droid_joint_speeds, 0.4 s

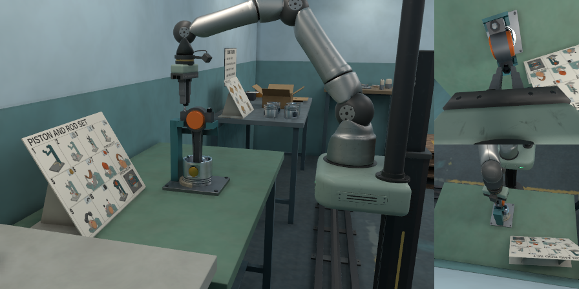R joints 26 31 41 84 -21 72 -154, 595 12 1085, 1 0 -100, 16 99 0, 18. Torso joints 522. Camera 128 1315 1269, 25 -94 -24, -96 -26 1

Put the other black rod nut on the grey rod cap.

[-0.01, 0.04, -0.02, 0.04, -0.02, -0.07, 0.01, 1.00, 0.000]
